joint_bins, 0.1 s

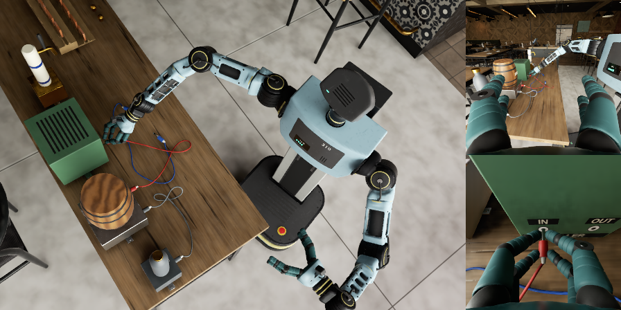R joints 95 81 -140 68 36 5 161, 508 -660 69, 75 -20 -64, -26 -97 0, 5, tips 18 -10 131, 19 11 131, -19 13 132, -19 -13 132. L joints 42 35 -11 90 -53 91 -147, 472 140 406, -15 -99 -7, -99 15 -2, 112, tips 19 66 131, 19 -66 131, -19 -66 131, -19 66 131. Torso joints 691. Base. Camera 869 61 1683, -37 -17 -91, -64 76 12

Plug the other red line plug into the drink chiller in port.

129 128 127 127 128 128 129 11 128 128 128 128 128 128 128 128 128 128 128 128 128 128 128 128 128 128 128 255 128 128 128 128 128 128 128 128 128 128 128 128 128 128 128 128
